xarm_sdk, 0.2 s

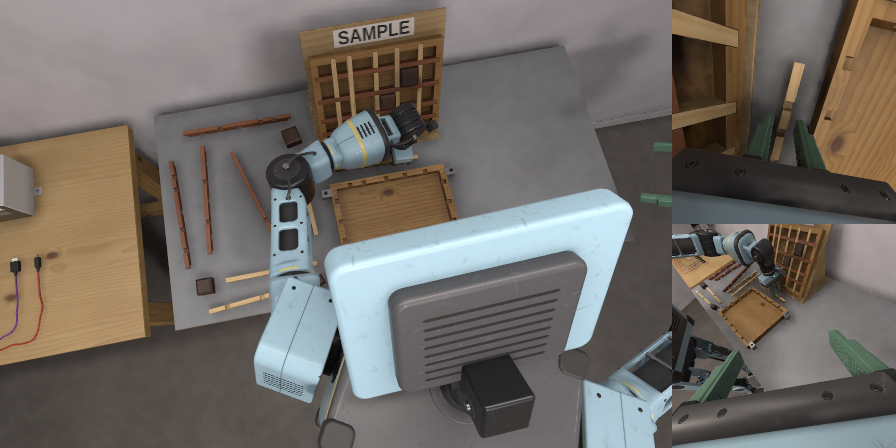R 531 -314 350, 5 82 -58, 100 -9 -3, 110. L 529 186 39, 0 0 -100, -89 -45 0, 27. Base. Camera 59 201 1113, 21 7 -98, 32 -95 0
right.set_servo_cartesian([531.0, -313.5, 349.8, -176.8, -54.7, 82.3])
right.set_gripper_position(850)
left.set_servo_cartesian([529.0, 186.1, 38.7, 179.8, 0.0, -63.0])
left.set_gripper_position(208)
base.move(0.0, 0.0, 0.0)

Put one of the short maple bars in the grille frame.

right.set_servo_cartesian([531.0, -313.7, 349.8, -176.8, -54.7, 82.3])
left.set_servo_cartesian([528.6, 186.2, 25.4, 179.9, 0.0, -63.1])
base.move(-0.2, 0.0, 0.0)
